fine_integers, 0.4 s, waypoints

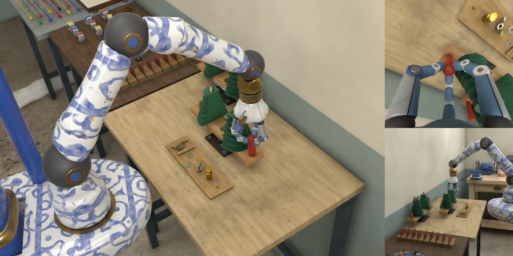R 542 100 122, 1 0 -100, -36 93 0, 17, tips 0 -17 145, 15 9 145, -13 8 145. Base. Camera 257 -822 1040, 10 74 -67, 97 -21 -10
54200,10049,12157,-5703,30788,-44,1726,0,-1698,14481,1505,853,14474,-1341,799,14501,0,0,0

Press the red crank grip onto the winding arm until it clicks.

54094,10079,10964,-5728,30897,-70,2846,0,1391,12340,-2294,-1351,11038,2445,-1408,10929,-1,7,-1
